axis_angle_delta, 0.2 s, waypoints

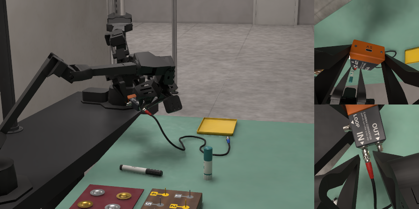R 372 -63 146, -51 35 -79, 55 84 2, 24. L 306 -7 156, 31 -15 -94, 54 84 5, 50. Camera 969 -1599 628, -33 90 -28, 94 34 -2

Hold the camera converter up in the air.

right position: -0.2 0.1 -1.2; rotation: 0.61 -0.09 0.79 0.3
left position: 0.0 0.0 0.0; rotation: 0.87 0.34 0.34 0.1; gripper: 4.5
